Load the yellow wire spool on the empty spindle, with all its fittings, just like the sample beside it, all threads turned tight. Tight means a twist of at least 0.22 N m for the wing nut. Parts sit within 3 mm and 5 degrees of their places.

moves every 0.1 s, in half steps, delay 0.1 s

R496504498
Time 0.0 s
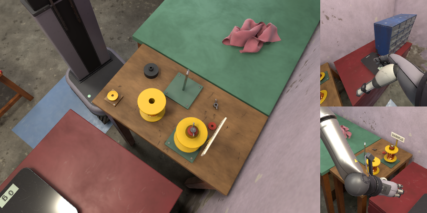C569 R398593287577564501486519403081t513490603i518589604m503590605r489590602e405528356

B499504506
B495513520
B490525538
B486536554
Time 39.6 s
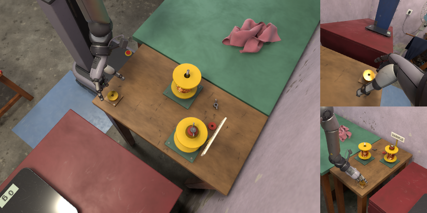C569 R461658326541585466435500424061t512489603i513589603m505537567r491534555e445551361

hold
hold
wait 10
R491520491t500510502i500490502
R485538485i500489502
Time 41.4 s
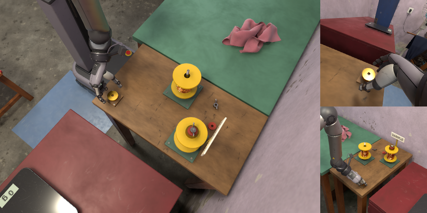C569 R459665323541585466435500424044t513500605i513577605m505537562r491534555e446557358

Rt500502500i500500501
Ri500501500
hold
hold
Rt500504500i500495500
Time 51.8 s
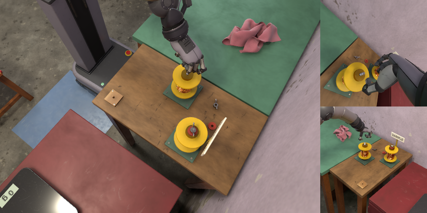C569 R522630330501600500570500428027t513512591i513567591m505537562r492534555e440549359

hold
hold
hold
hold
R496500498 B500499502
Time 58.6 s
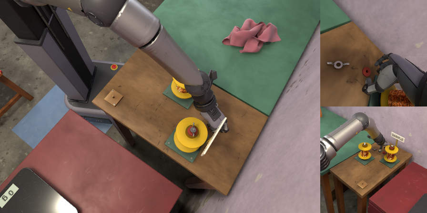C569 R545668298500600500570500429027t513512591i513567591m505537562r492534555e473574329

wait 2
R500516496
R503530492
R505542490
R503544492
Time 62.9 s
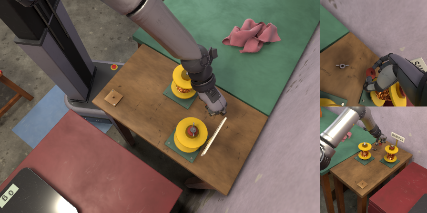C569 R540648307501600500568500426016t514517591i515552592m505538554r492535548e466555333

R429420590500506502500
R429442592e460430565
R434464584500504500500
R443486575
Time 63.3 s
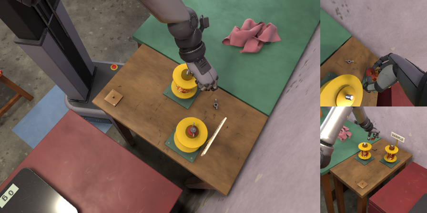C569 R531634320500600500566500425016t514517591i515551592m505538554r492535548e457540341

R455502556
R469514535
R482518518
R491522507
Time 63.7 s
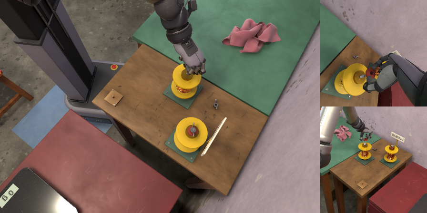C569 R524633330500600499565499424016t514517591i515551592m505538554r492535548e454534349

R494520501
hold
hold
hold
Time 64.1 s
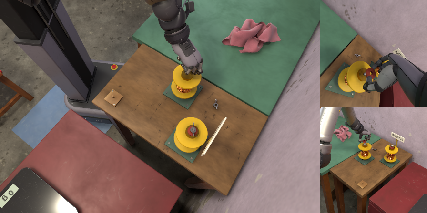C569 R523636331500600500565500424016t514517591i515551592m505538554r492535548e456535350

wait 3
R498502498
hold
R498502496
hold
hold
R496502498
hold
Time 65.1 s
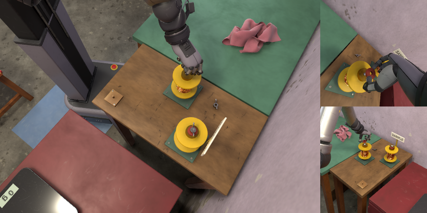C569 R523636331500600500565500424016t514517591i515551592m505538554r492535548e456535350

hold
R498504496510500499500
R501508492518500500500
R501510492518500500500
R499510492
R499508494
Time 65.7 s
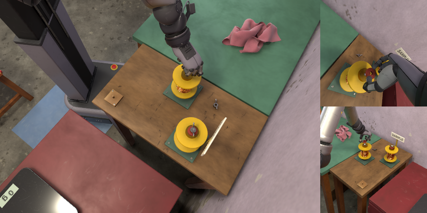C569 R523637330500600506565505424016t514517591i515551592m505538554r492535548e455536346

R498508496
R496506496
R496506496
R496506498
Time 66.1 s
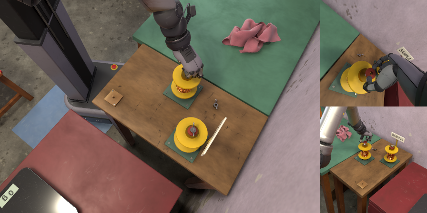C569 R524638330500600508565506424016t514517591i515551592m505538554r492535548e455537344

R496506500
R496506500t499501499i501494497
R496506498
hold
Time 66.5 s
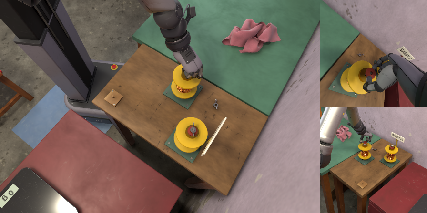C569 R524638330500600508565506424016t514516591i515551592m505538554r492535548e456537344

hold
hold
hold
R496512498
R496520498
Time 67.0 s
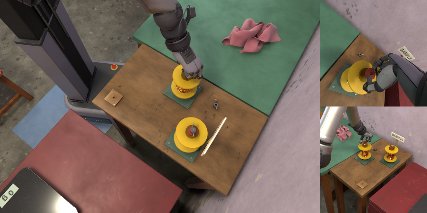C569 R524639330500600508565506424016t513516591i515551592m505538554r492535548e456537344

R496528498
R496526498
R496520498
hold
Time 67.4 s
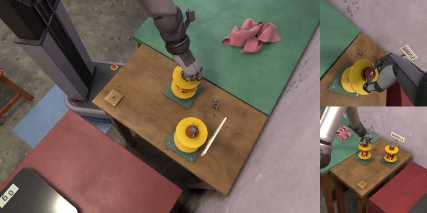C569 R524642330500600508565506424016t513516591i515551592m505538554r492535548e458539345

hold
hold
hold
Ri500496498
Rt500501500i500499500
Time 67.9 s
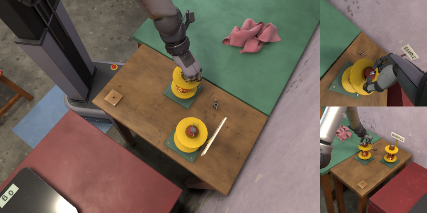C569 R524643330500600508565506424016t513516591i515551592m505538554r492535548e459539346

Rt500499500i500501500
Rt500497500i500502500
R496502498t499496500i500504500
Rt499495500i500505500
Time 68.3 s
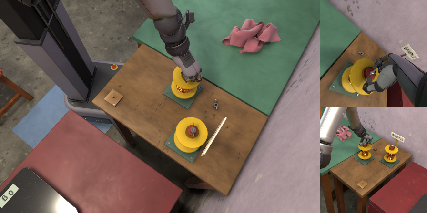C569 R524643330500600508565506424018t513514591i515552592m505538554r492535548e459539346

Rt499492504i498515500m500499504r500499503
Rt500495502m500499506r500499505
Rt500500499i498510499m500499506r500499505
Rt500503497m500500504r500500504
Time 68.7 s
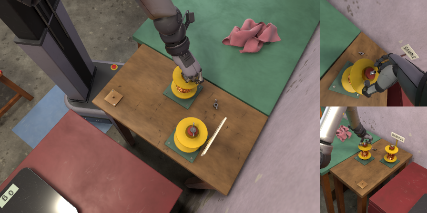C569 R524643330500600508565506424032t513507593i513566592m505537558r492534552e459539346

Rt500503498m500500503r500500503
hold
R496498498
R496480498
R500460496502498498500
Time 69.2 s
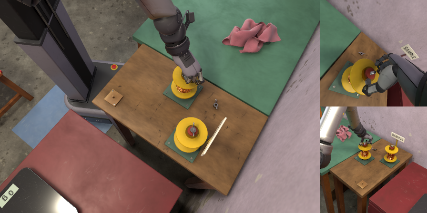C569 R524643330500600508565506424029t513511591i513568591m505537562r492534555e459539346

R515454487507488495500
R532458477511478489500
R551472467515468485500
R564482462518460482500
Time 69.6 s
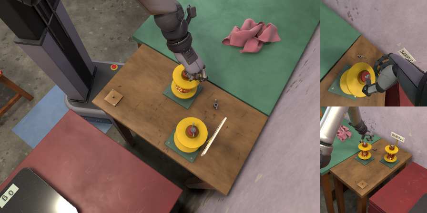C569 R526637329502599511568507427029t513511591i513568591m505537562r492534555e454537341

R570488458520458480500
R570492456520456478500
R568496456520456478500
R562504456520456478500
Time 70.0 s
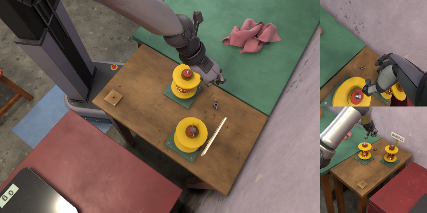C569 R537634324507597522583506444029t513511591i513568591m505537562r492534555e451546323

R554520457518462480500
R546542458514470483500
R533570467
R520596480505490492500
